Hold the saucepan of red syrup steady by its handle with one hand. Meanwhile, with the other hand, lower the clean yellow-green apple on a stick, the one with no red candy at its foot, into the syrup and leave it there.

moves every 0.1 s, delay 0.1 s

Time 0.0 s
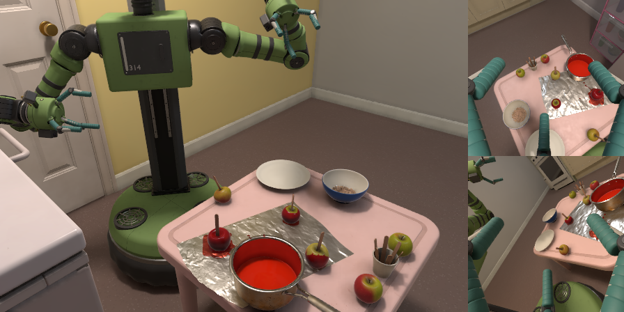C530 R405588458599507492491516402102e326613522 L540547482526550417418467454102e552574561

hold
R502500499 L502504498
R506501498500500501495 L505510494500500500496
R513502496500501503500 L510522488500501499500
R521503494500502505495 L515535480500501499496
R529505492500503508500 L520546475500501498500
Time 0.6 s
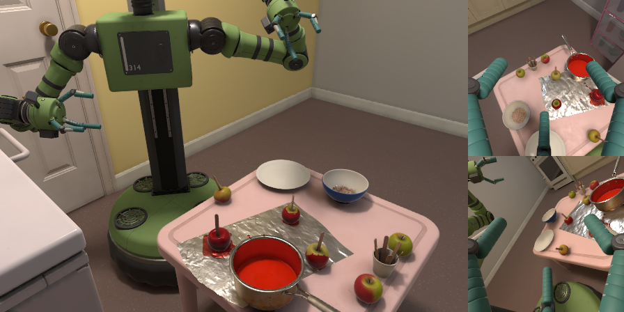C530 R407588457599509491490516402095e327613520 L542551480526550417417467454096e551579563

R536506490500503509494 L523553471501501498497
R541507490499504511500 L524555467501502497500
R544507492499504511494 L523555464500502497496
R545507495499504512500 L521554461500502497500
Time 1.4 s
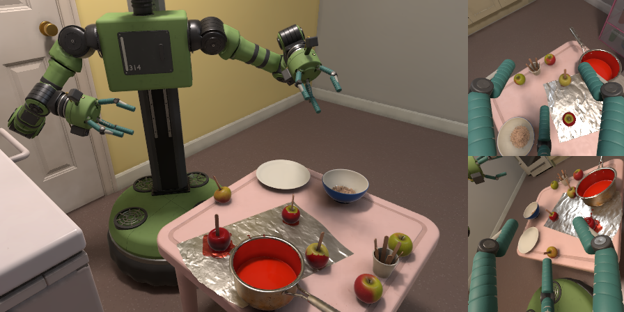C530 R431592454594529485481512403074e332611503 L555581459525550417414471457083e546589566

R541506516499504511500 L509538445500503496500
R537506519499504510494 L505532445500503496494e515475462
R533505521499503509500 L503524447500503496500e509486458
R529505522500503509496 L502518449500503496495e500505454
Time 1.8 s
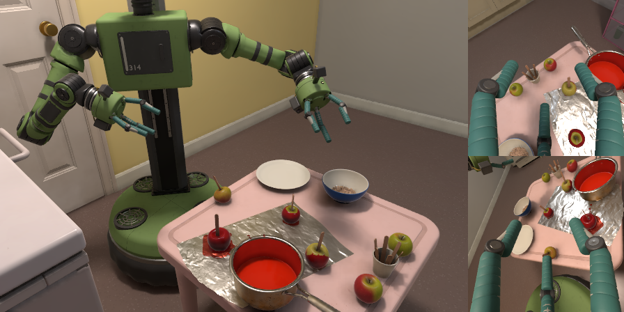C530 R444594459589541480475509404062e343613495 L558594442524549416412475460073e550582557

R528505525500503509500 L498512446500503496500e490521446
R529505528500503509496 L492507440500504496494e483527438
R530506532500503509500 L486500434501504495500e477524431
R530506535500503509496 L482494432501504495495e474516428
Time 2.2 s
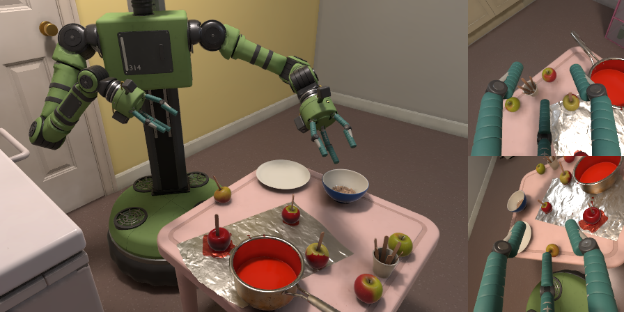C530 R455596467583550477470506405054e359615490 L558600423524549416409480463061e547588536

R528505537500503509500 L478488432501504495500e471508428
R527505538500503508496 L476483433501504495495
R526504538500502508500 L474479435500504495500
R526504538500502508500e545491490 L473476436500504495496
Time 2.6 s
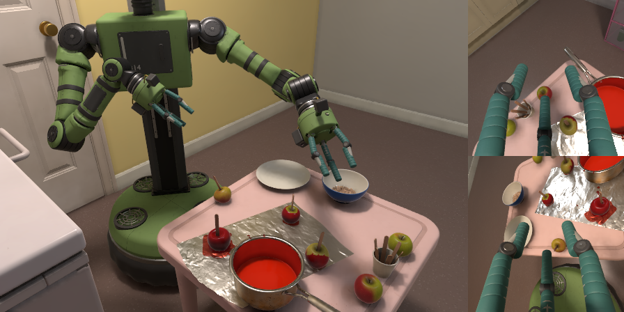C530 R463598478578557474467503406045e370616489 L552598404523549416407485466050e541590519

R523504536499502507500e540484484 L473475439500504495500
R521504532499502507497e535480481 L474475442500503496500
R516504525500502505500e528482484 L478478452500502496500
R511502518500501504500e521485488 L483482463500502497500
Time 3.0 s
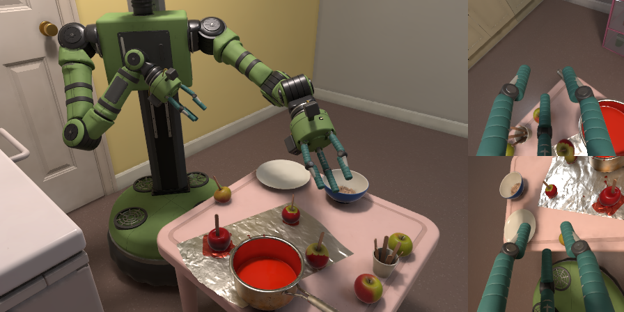C530 R471599489573563472465499407043e384613485 L544592384522548415405489470046e530585500

R507501511e512490493 L489488477
R503501506e506494496 L495492488500501499497
L498497496500500500500
L500498499
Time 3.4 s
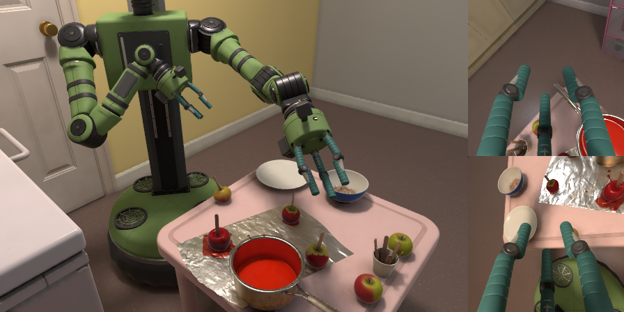C530 R473600494570565471463498407043e389609482 L540587375521548415404492472043e523579490

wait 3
L500500500
hold
hold
R500501500 L500501500
R500504500e500504500 L500504500e500504500
R500509500e500509500 L500510500e500510500
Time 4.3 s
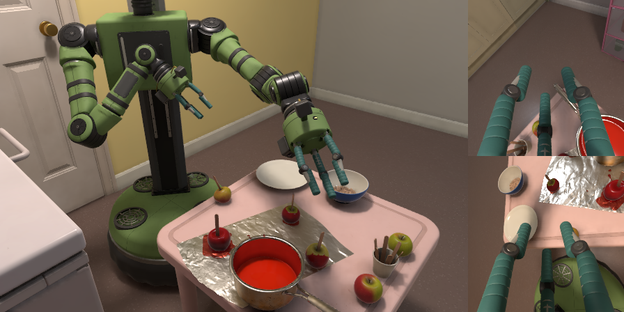C530 R473600494570565471464498407043e389609482 L540587375521548415405492471043e523579490

R500516500e501516500 L500517500e500517500
R500523500e501523500 L500523500e500523500
R500530500e499528501 L500529500e500529500
R500535500e496532502 L500535500e500532501
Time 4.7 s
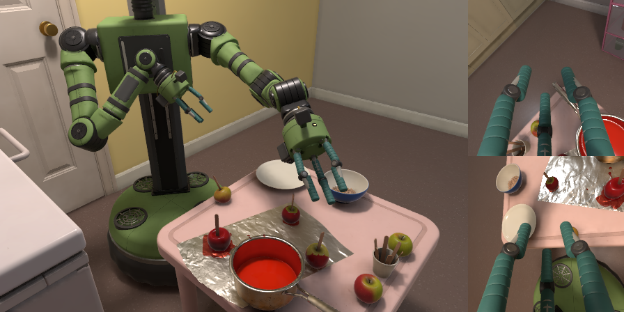C530 R473604494570565471464498407043e389613482 L540591375521548415405492471043e523583490

R500535500e496532502 L500535500e499532501
R500532500e498530501 L500532500e500530500
R500529500e500529500 L500529500e500529500
R500528500e501528500 L500528500e500529500
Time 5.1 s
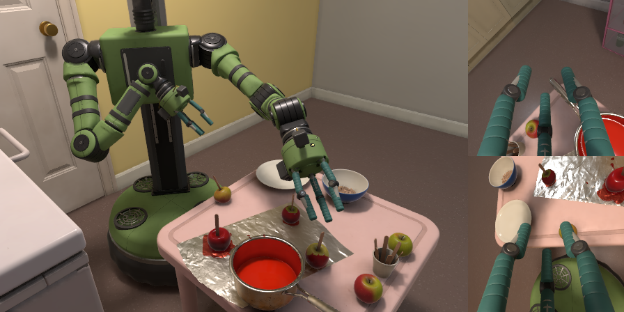C530 R473615494570565471464498407043e388623482 L540602375521548415405492471043e523593491

R500529500e500528500 L500529500e500529500
R500528499e501528500 L500528500e500528500
R500528499e501528500 L500529500e500529500
R500529499e501529500 L500529500e500529500
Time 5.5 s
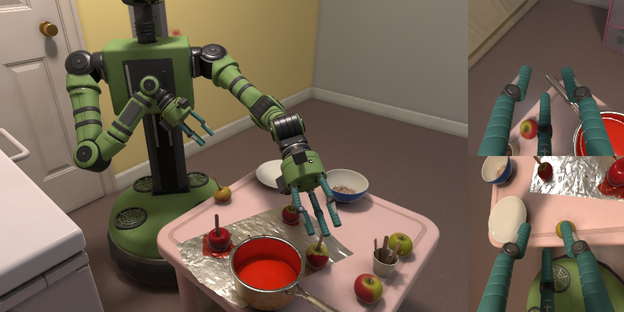C530 R473624494570565471464498407043e388632482 L540611375521548415405492471043e523602491

R500529500e501529500 L500529500e500529500
R500529500e501529500 L500529500e500529500
R500530500e500529500 L500529500e500529500
R500529500e501529500 L500528500e500529500
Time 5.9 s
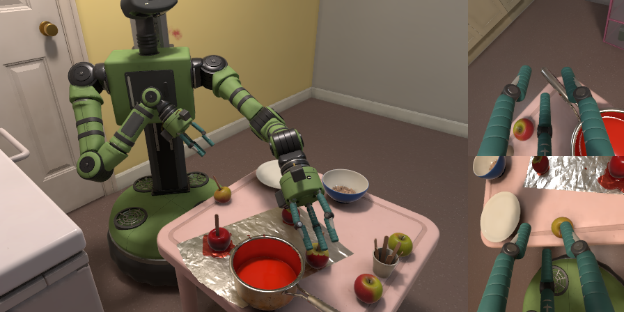C530 R473633494570565471464498407043e388641482 L540620375521548415405492471043e523611491

R500530500e500529500 L500530500e500530500
R500530500e500529500 L500530500e500530500
R500529500e501529500 L500530500e500529500
R500528500e502529500 L500528500e500529500
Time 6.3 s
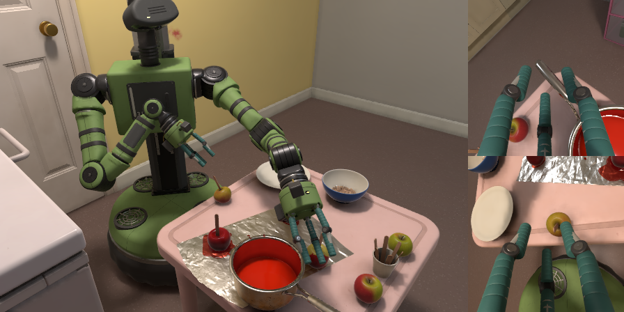C530 R474643494570565471464498407043e388650482 L540630375521548415405492471043e523621491

R500524500e505527499 L500524500e500527499
R500519500e505522498 L501518500e500522499
Re504514499 L500511500
R500506501
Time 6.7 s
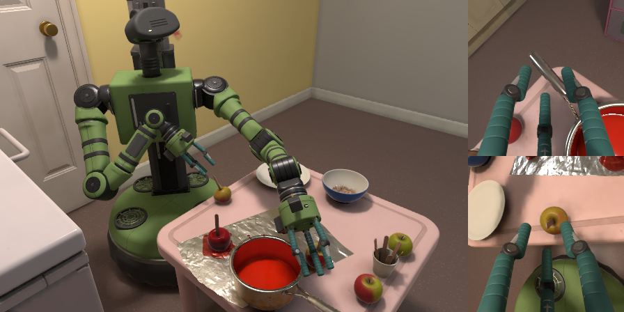C530 R473651494570565471464498407043e389660482 L540638375521548415405492471043e523630490

hold
hold
hold
hold
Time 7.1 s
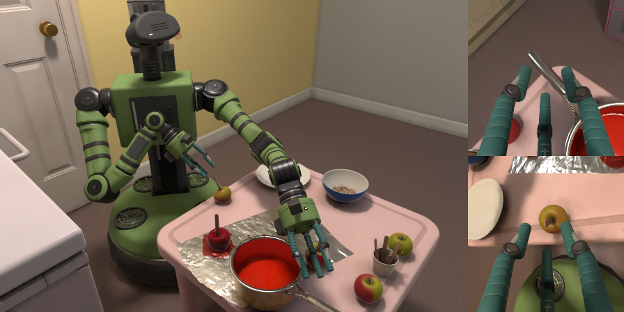C530 R474652494570565471464498407043e389661482 L540639375521548415405492471043e523631490

hold
L500504499
L501507497
L501514494
L502519492
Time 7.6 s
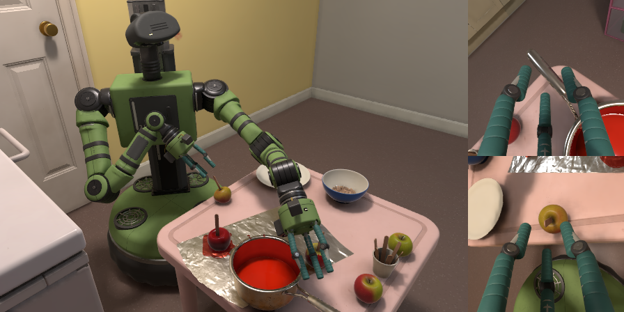C530 R473652494570565471464498407043e389661482 L540640374521548415405492471043e522631490

L502524490
L502526489
L502527489
L502525490
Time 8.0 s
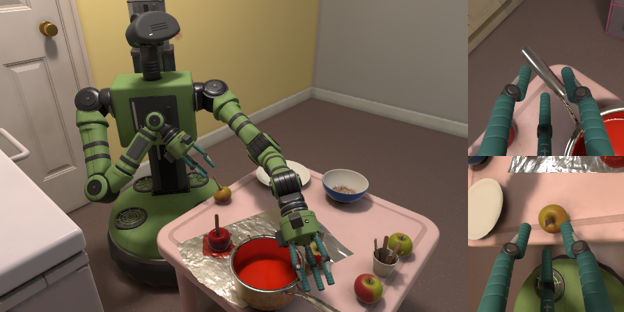C530 R473652494570565471464498407043e389661482 L541646372521548415405492471043e520631488

L502521492
L502515494
L501509497
L500504498500500500476
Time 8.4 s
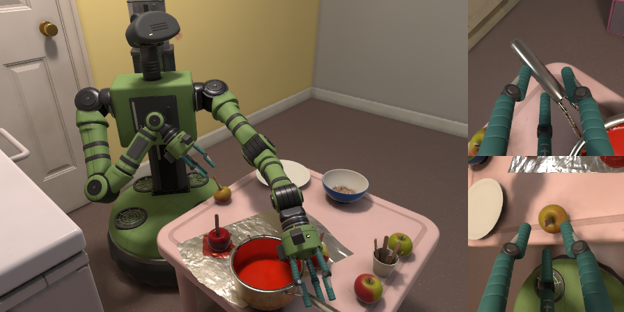C530 R473652494570565471464498407043e389661482 L541654369521548415405492471043e516630486

R502502499e499498497
R505505498500500500497e498495494
R511510496e497491490
R515515494500500500496e497489489 L500502501
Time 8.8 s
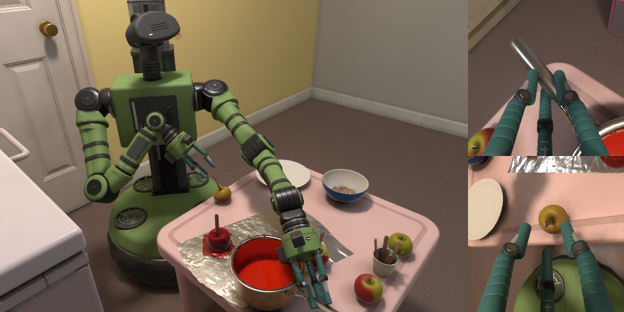C530 R474653494570565471464498407042e389661481 L541654368521548415404492472023e516630485

R518518492e498492492 L499502502501499500495
R519519492500501500500e500497497 L497502504500498500500
R516516493 L493502508501496500500
R512511495 L490502512501495500500
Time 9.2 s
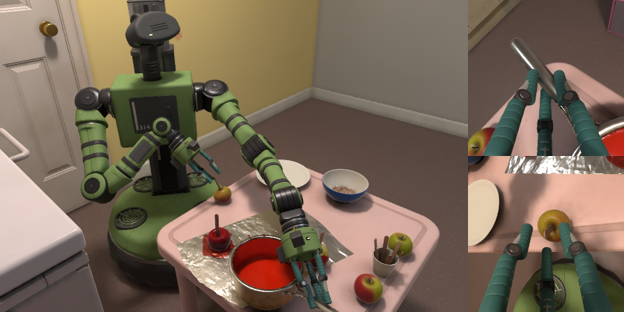C530 R479658492570566471463498407038e388658479 L541654369522548415405492471023e516631486

R507507497 L489502514501493501500
R503504499500500500462 L489501515500493500500
L490501513500494500500
L493502510500495500500
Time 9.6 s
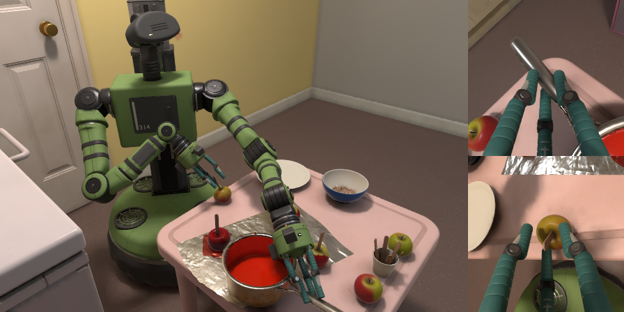C530 R482661490570565470463498407038e389658479 L538654372527548416407492465023e518636489

L496502506
hold
hold
hold
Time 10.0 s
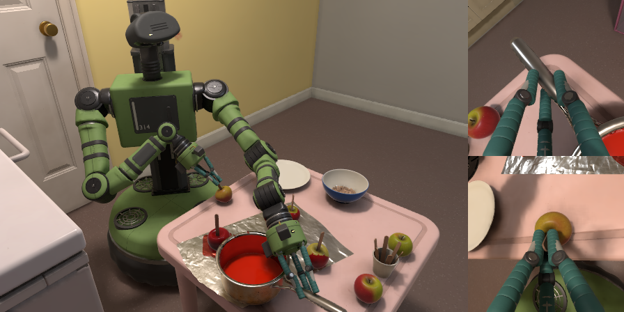C530 R482661491570566471463498407006e389658479 L536654375530547417408492462023e518639491

hold
hold
hold
R501492497
R502482494501501500500
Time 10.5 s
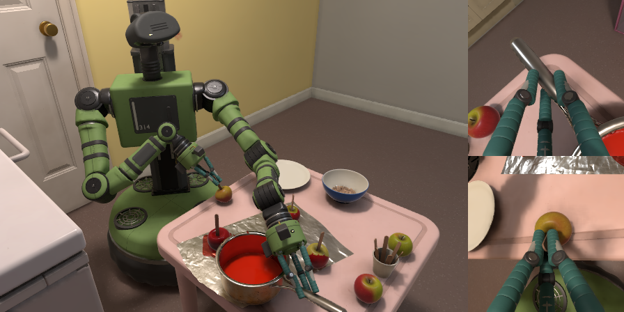C530 R482661491570566471463498407006e389658479 L536654375531547417408492462023e518639491

R503467487501503499500e513474482
R504455479502505499500e515458472
R505446471502507499500e515448468
R507443465503509499500e513443470
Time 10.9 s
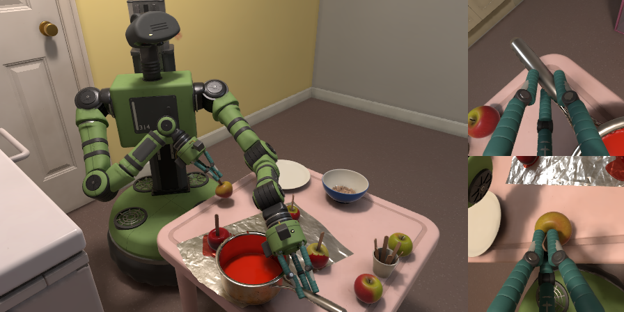C530 R483653487569565470461499408006e392652475 L536654375531547417408492461023e518639491

R508447459503510498500e508446475
R508454452503511498500
R508465444503511498500 L500502500501500501500
R508475438503512498500
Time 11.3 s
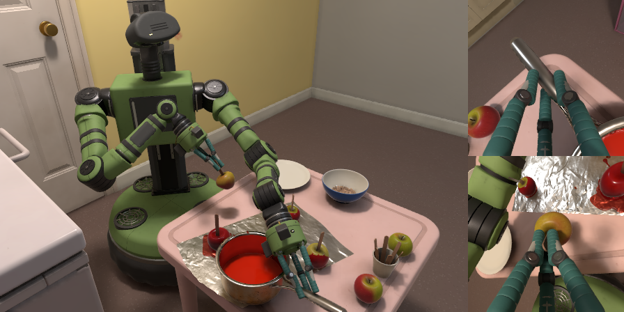C530 R485636475567566465451502413005e395635466 L536654375531547417408492461023e518639491

R508483433503512497500
R509489430503513497500
R509494428503513497500
R510500428503513498500
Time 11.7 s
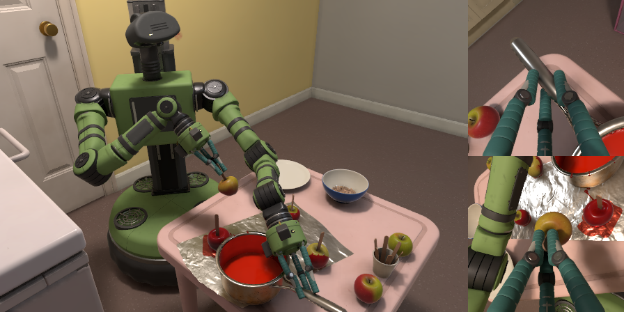C530 R488629455563566459441507420005e395629464 L536654375530547417408492462023e518639491

R510503428503512498500
R511506428503512498500
R511507427503512497500
R511508428502512497500
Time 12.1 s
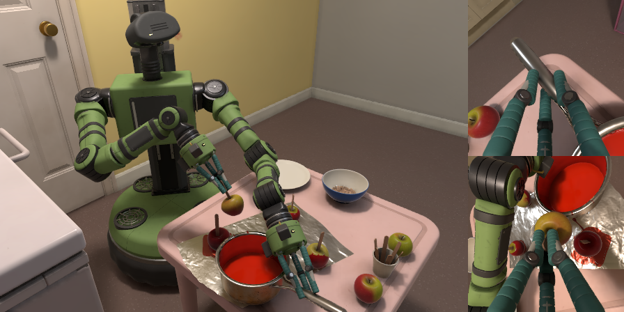C530 R492629433558567454431512429005e398625464 L536654375530547417408492462023e518639491

R510508430502512498500e523475504
R510507434502512498500e525467506
R508506446502510498500e524468507
R505504459501508498500e522473507
